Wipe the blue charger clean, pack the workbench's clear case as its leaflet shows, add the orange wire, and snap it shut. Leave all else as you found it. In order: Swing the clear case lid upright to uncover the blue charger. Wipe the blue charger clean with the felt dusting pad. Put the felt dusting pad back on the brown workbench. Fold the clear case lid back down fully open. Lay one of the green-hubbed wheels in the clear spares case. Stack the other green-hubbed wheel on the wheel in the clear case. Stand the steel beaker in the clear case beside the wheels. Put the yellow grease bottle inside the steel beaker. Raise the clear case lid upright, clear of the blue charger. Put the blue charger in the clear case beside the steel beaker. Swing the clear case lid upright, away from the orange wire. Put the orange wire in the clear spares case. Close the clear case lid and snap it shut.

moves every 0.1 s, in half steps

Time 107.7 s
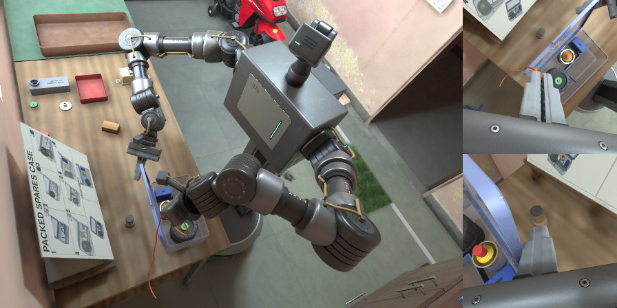C554 R478756374486557419402500517000e459703488 L508690326469592524562501579002e589629291

L566538603500538497500
L557550605500540497500e486514498
L548562603500538497500e471516504
L538574599500534497500
L527582592502528499500
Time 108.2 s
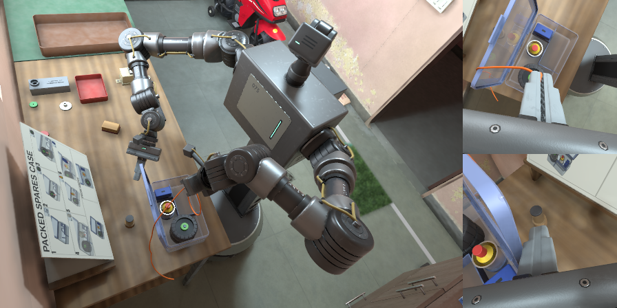C554 R478756374486557419402500517000e459703488 L521703350479593531583500556002e585633291

L520588585500524500500
L514594579500522500500
L510596577500520500500
L507594574500520500500
L505578561500516500500
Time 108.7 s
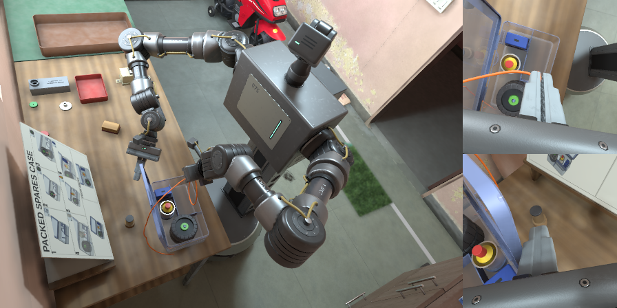C554 R477756374486557419402500518000e459703488 L524725370485593534592500540002e568646296

L505558544500512500500
L502530523501506502500e479518513
hold
hold
hold
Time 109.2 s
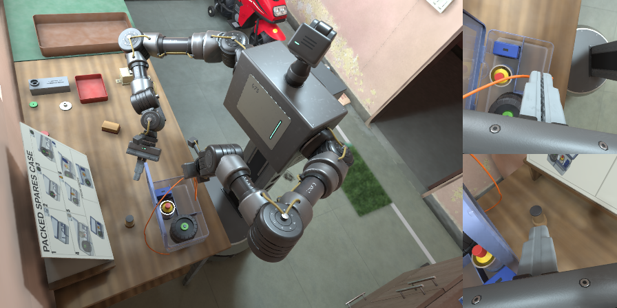C554 R477756374486557419402500517000e459703488 L525733376486593535594500535001e562651299

hold
hold
hold
hold
hold
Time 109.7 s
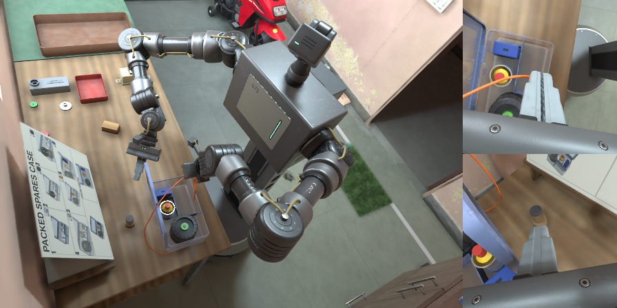C554 R477756374486557419402500517000e459703488 L525733376487593535594500535001e562651299

hold
hold
hold
hold
L492478489503498500500
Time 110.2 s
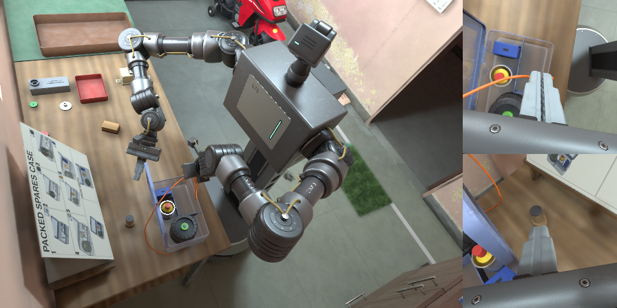C554 R477756374486557419402500518000e459703488 L525733376487593535594500535001e562651299

L483452477504494502500
L475430466507490502500
L472424461507488502500
L468422459507488502500
L465422456507486502500
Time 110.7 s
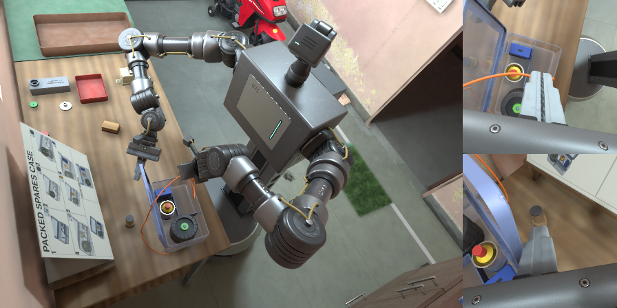C554 R478756374486557419402500517000e459703488 L519718368482591539591500542001e571644295

L461424454508488504500
L457426452509490506500e537468490
L452428448509490506500e530474493
L447428445509490506500e524478495
L443432443510492507500e518486497
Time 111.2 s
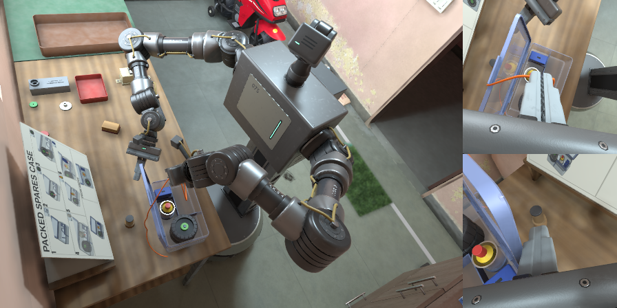C554 R478756374486557419402500517000e459703488 L508700356475587543586500550001e579637292

L443432443510492507500
L448428446510492507500
L454418454510490507500
L464406464512490509500
L475396473512492509500
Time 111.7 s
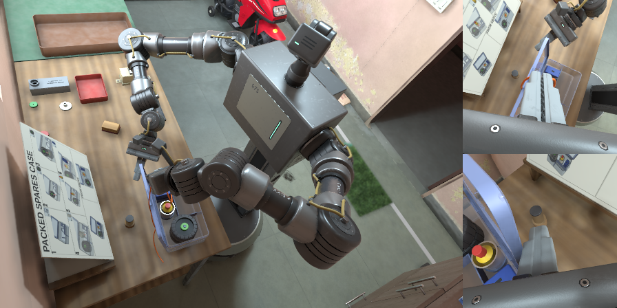C554 R477756374486557419402500518000e459703488 L496681344467580549583500556001e582632293

L485386483513492511500
L493386490512492509500
L499386496512492509500
L500384497512492509500
L499384498513492511500
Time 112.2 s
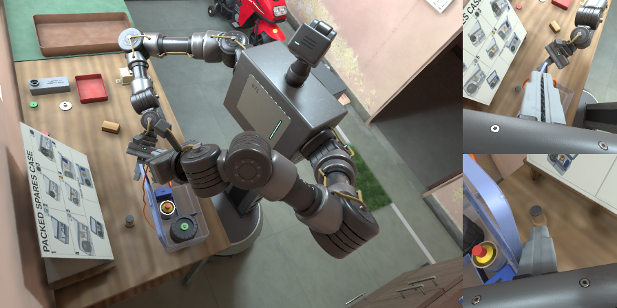C554 R477756374486557419402500517000e459703488 L494653341457572554579500562001e586623297

L498382497512492509500
L499384496512494509500
L500388497512494509500
L499408498509494508500
L499430498506496505500
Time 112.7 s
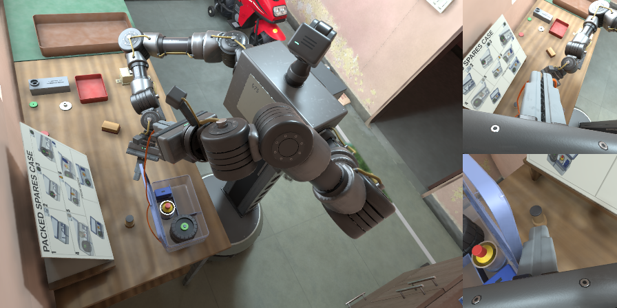C554 R477756374486557419402500518000e459703488 L494626340449563558575500566002e588613304

L499462498
L499486498501498502500
L500500500
hold
hold
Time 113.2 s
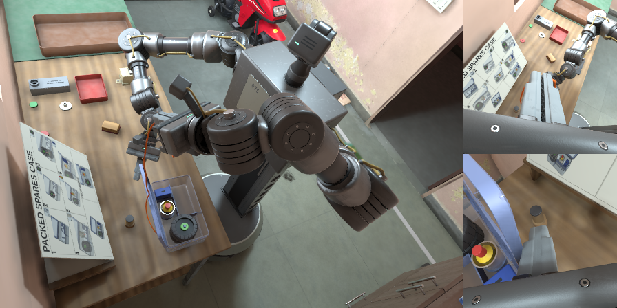C554 R477756374486557419402500517000e459703488 L494621340447562558574500567002e589611305

hold
hold
hold
hold
hold
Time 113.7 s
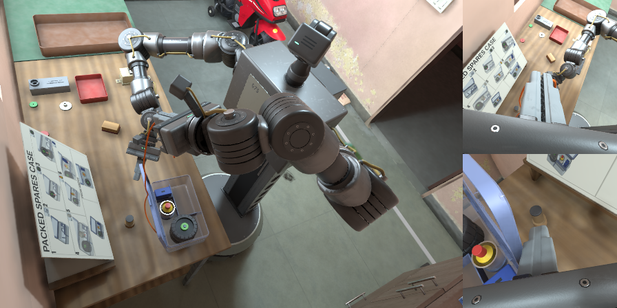C554 R477756374486557419402500518000e459703488 L494621340447562558574500567002e589611305

hold
hold
L499480506501500502500
L497462512504500502500
L494448522505500504500
L491448529504500505500
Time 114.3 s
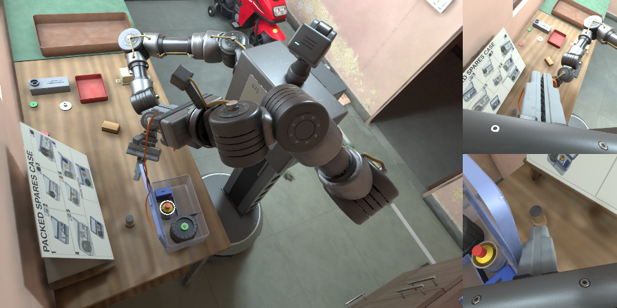C554 R477756374486557419402500517000e459703488 L493615342446560559574500567002e588609309

L489452535504500505500
L487460539
L484468546504500502500
L484472549
L485476548502500503500
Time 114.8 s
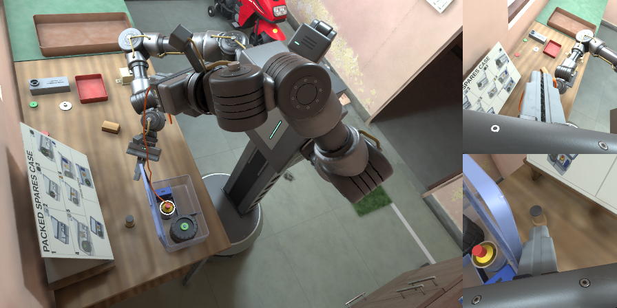C554 R477756374486557419402500518000e459703488 L490606352445557561574500567002e584604317

L486478542502500503500
L492486526
hold
hold
hold
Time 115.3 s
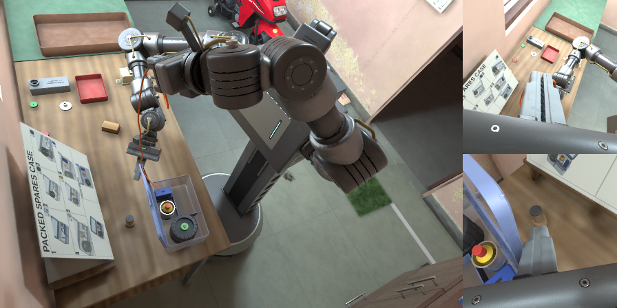C554 R477756374486557419402500517000e459703488 L488603358444556561574500567002e582603320

hold
hold
L501500502
hold
hold
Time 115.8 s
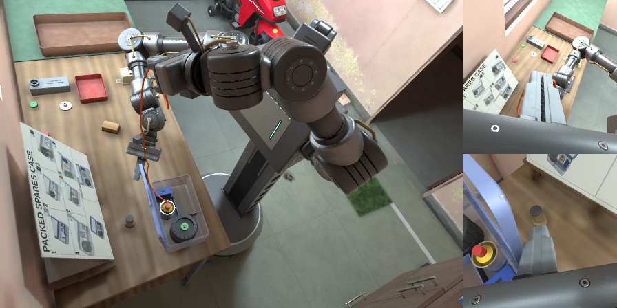C554 R477756374486557419402500518000e459703488 L488603358444556561574500567002e582603319

hold
hold
hold
hold
hold
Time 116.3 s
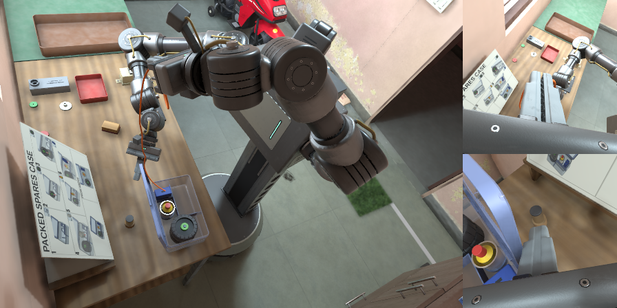C554 R477756374486557419402500518000e459703488 L488603358444556561574500567002e582603319

hold
hold
hold
hold
hold
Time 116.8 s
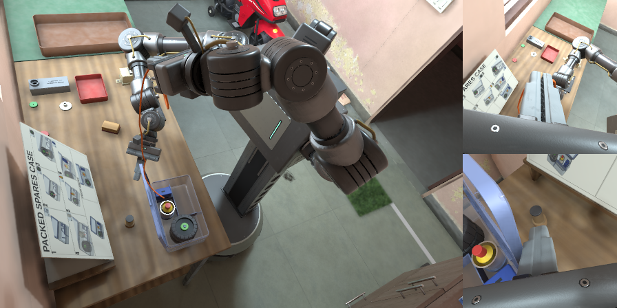C554 R477756374486557419402500517000e459703488 L488603358444556561574500567002e582603319

hold
hold
hold
hold
hold
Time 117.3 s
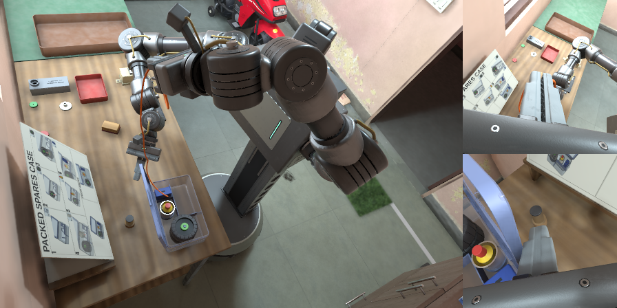C554 R477756374486557419402500517000e459703488 L488603358444556561574500567002e582603319

hold
hold
hold
hold
hold
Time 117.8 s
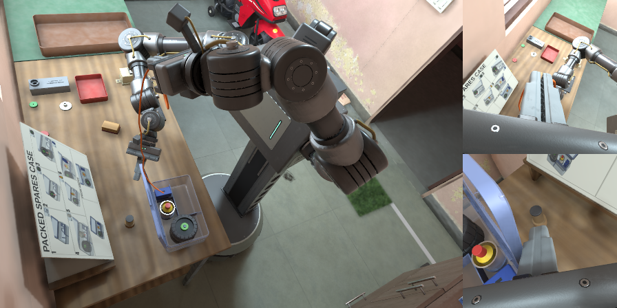C554 R477756374486557419402500517000e459703488 L488603358444556561574500567002e582603319

hold
hold
hold
hold
hold
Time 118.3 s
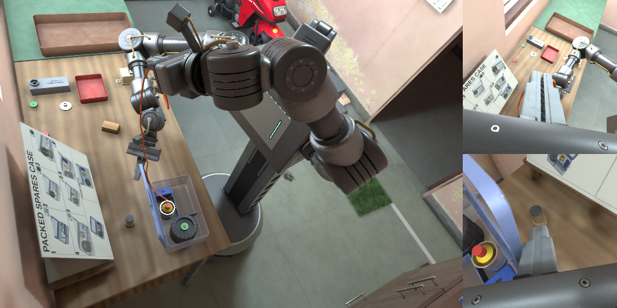C554 R477756374486557419402500517000e459703488 L488603358444556561574500567002e582603319

hold
hold
hold
hold
hold
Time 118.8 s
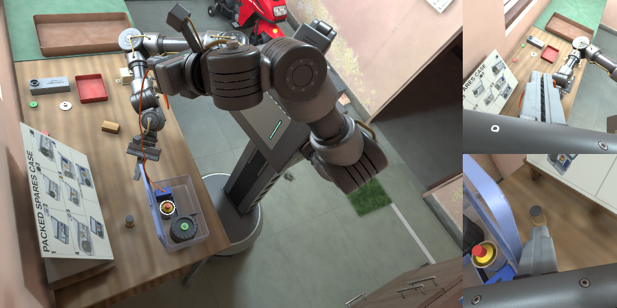C554 R477756374486557419402500517000e459703488 L488603358444556561574500567002e582603319

hold
hold
hold
hold
hold
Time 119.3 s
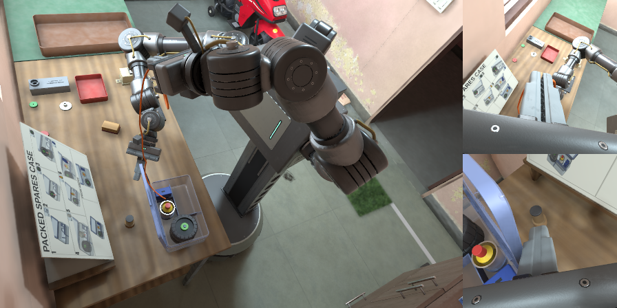C554 R477756374486557419402500517000e459703488 L488603358444556561574500567002e582603319

hold
hold
hold
hold
hold
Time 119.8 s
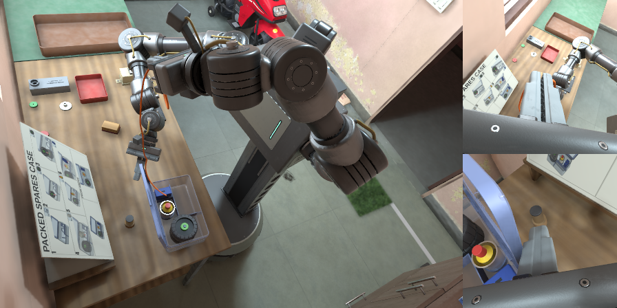C554 R477756374486557419402500517000e459703488 L488603358444556561574500567002e582603319

hold
hold
hold
hold
hold
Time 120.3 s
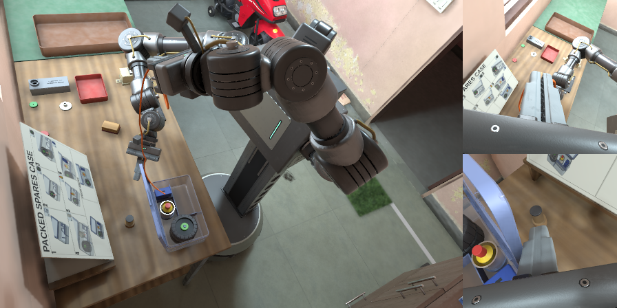C554 R477756374486557419402500517000e459703488 L488603358444556561574500567002e582603319

hold
hold
hold
hold
hold
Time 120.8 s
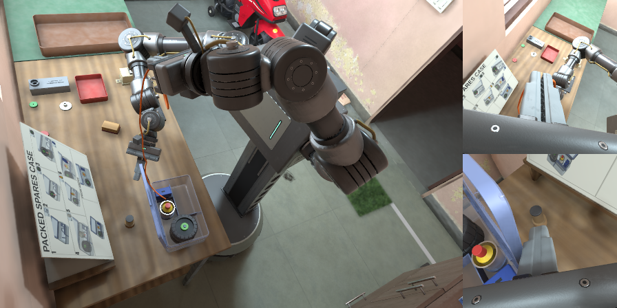C554 R477756374486557419402500517000e459703488 L488603358444556561574500567002e582603319

L517500513500502500500
L532502524499504498500
L545502531
L546502533499504498500
L545504534497504500500
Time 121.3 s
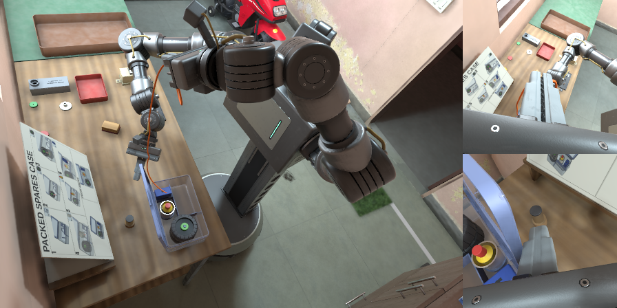C554 R477756374486557419402500517000e459703488 L495603363446557562575500566002e586604315

L545506534496506498500
L543512535498506497500
L542514534498506497500
L541520532496506495500
L541524529494506495500
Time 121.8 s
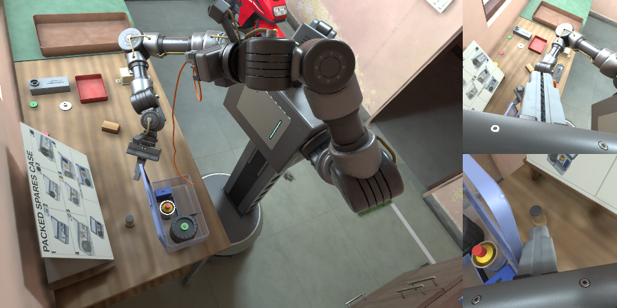C554 R477756374486557419402500517000e459703488 L505606371450560563578500562002e589606311

L540528530494506495500
L537530530494506495500
L537532530494506495500
L536532528494506495500
L533536525494506495500
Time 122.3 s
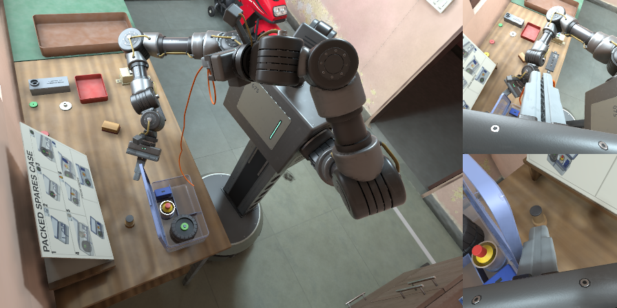C554 R477756374486557419402500517000e459703488 L515614379455565561581500559002e591607308

L529540523494506495500
L524544519494506495500
L518544514494506495500
L513542511494506495500
L509544508494504495500
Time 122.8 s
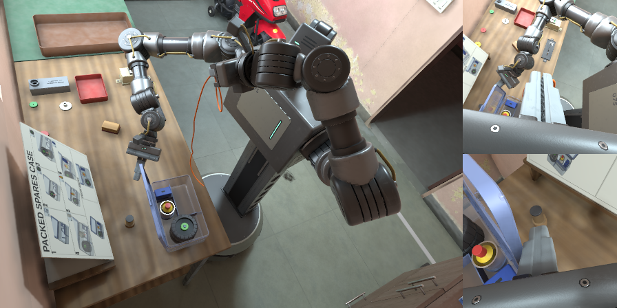C554 R477756374486557419402500517000e459703488 L520624383461570560584500555002e590610306

L505544506494504495500
L502546503493504498500
L501546502493504498500
L501546502495504496500
L501544502494504495500
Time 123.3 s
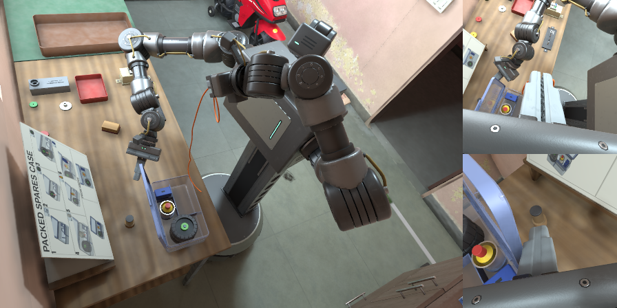C554 R477756374486557419402500517000e459703488 L521635384465574557585500552002e587613304

L501540502494504495500
L501526502
hold
hold
hold
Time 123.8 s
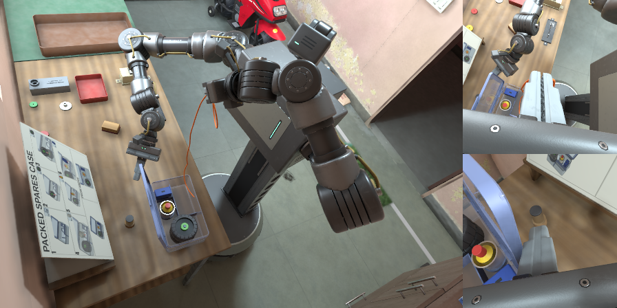C554 R477756374486557419402500517000e459703488 L521641384468577556586500551002e585615304

hold
hold
hold
hold
hold
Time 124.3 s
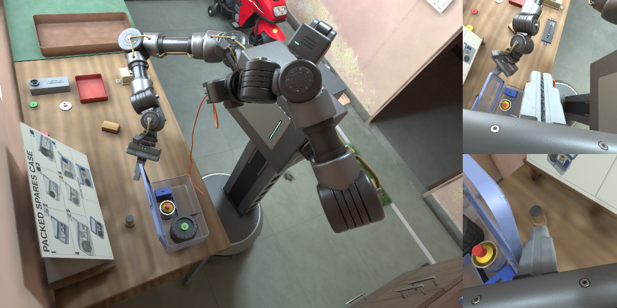C554 R477756374486557419402500517000e459703488 L521641384468577556586500551002e585615304

hold
hold
hold
hold
hold
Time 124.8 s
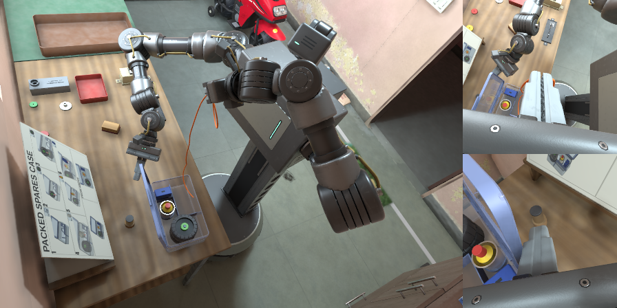C554 R477756374486557419402500517000e459703488 L521641384468577556586500551002e585615304

L500500500
hold
hold
hold
hold
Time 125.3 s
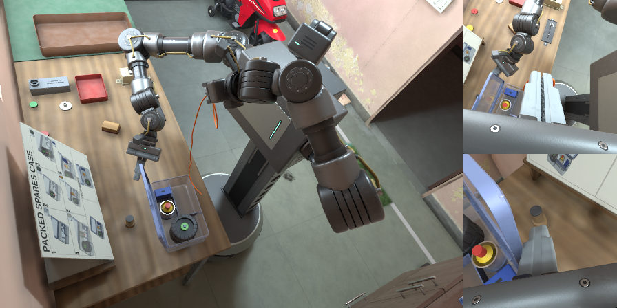C554 R477756374486557419402500517000e459703488 L521641384468577556586500551002e585615304

hold
hold
hold
hold
hold
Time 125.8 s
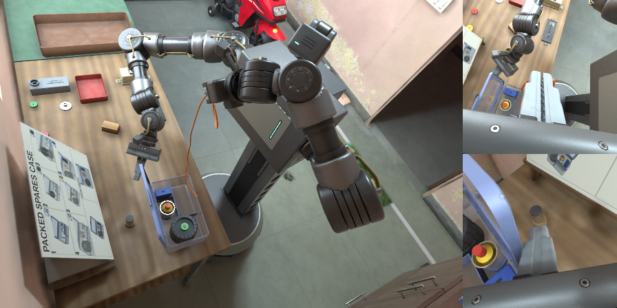C554 R477756374486557419402500517000e459703488 L521641384468577556586500551002e585615304

hold
hold
hold
hold
hold
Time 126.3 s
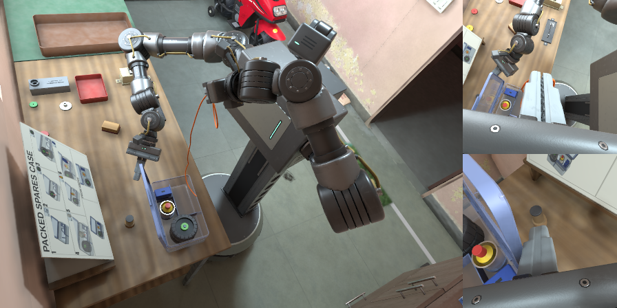C554 R477756374486557419402500517000e459703488 L521641384468577556586500551002e585615304

hold
hold
hold
hold
hold
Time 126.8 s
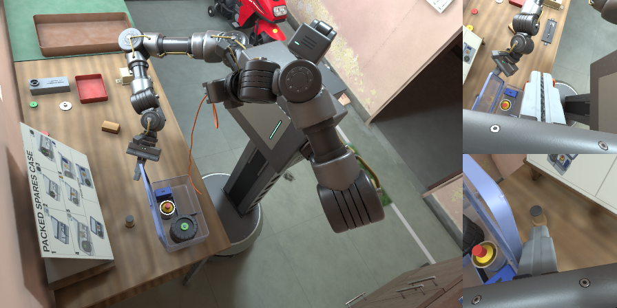C554 R477756374486557419402500517000e459703488 L521641384468577556586500551002e585615304

hold
hold
hold
hold
hold
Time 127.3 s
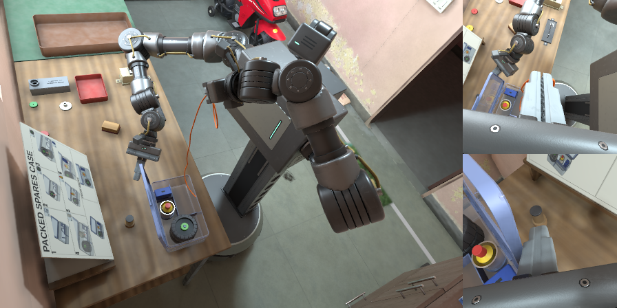C554 R477756374486557419402500517000e459703488 L521641384468577556586500551002e585615304

hold
L492514503497504500500
L488530507496506498500
L484542509496506498500
L488544507496504498500
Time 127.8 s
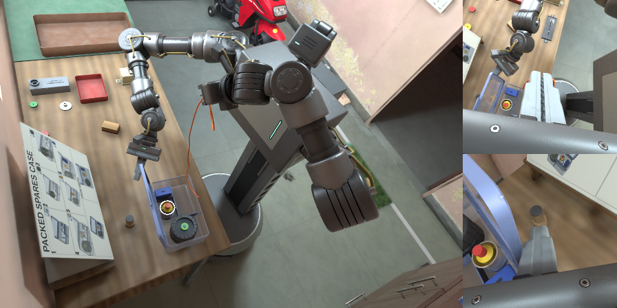C554 R477756374486557419402500518000e459703488 L519645385470578555588500548002e582616305

L492546503496504498500
L497546502496504498500
L498546501496502498500
L498546501496502498500
L500546500496502498500
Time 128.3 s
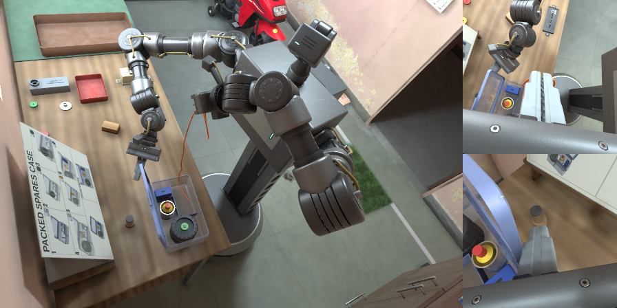C554 R477756374486557419402500517000e459703488 L517657386473580553589500546002e578620304

L500546500496502498500
L500546500496502498500
L500546500496502498500
L501544502496502498500
L500540500
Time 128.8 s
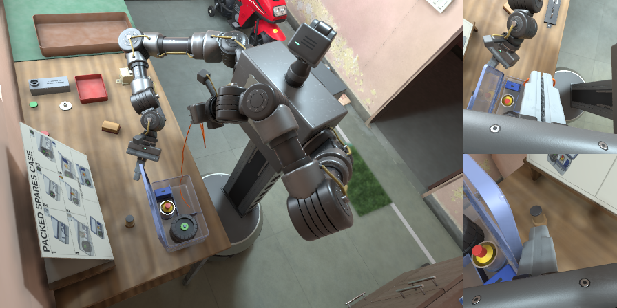C554 R477756374486557419402500517000e459703488 L517668386475582551590500544001e575625303

L500526500
hold
hold
L503500500
hold
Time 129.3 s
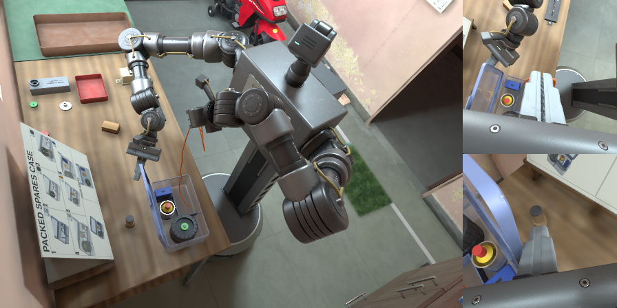C554 R477756374486557419402500517000e459703488 L517671386475583550590500544001e574627302

hold
hold
hold
hold
hold
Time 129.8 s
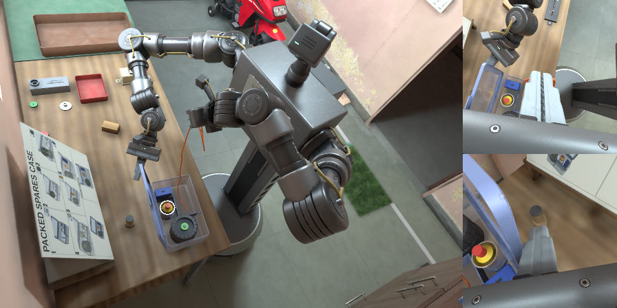C554 R477756374486557419402500517000e459703488 L517672386475583551590500544001e574627302

hold
hold
L502516499497502500500
L503532498496504498500
L502546496496506498500
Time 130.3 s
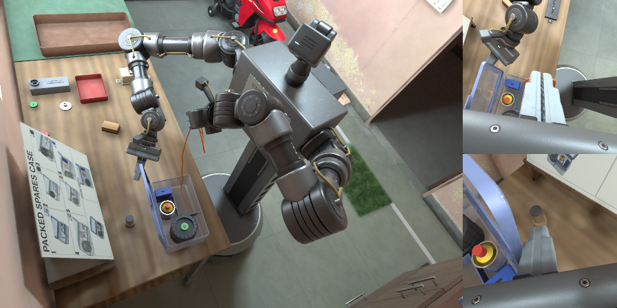C554 R477756374486557419402500517000e459703488 L518674386476583550590500543001e573628302

L504546495496504498500
L502544493496504498500
L505544494496504498500
L505544494496504498500
L505544494496502498500
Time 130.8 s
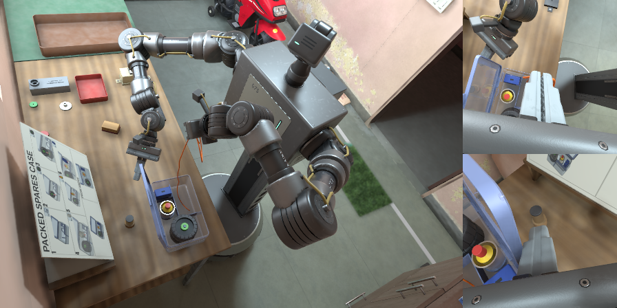C554 R477756374486557419402500517000e459703488 L518685384479585548592500540001e570633301

L503544490e495516494
L504544492497502500500
L504544492497502500500
L504544492496502498500
L504542492496502498500
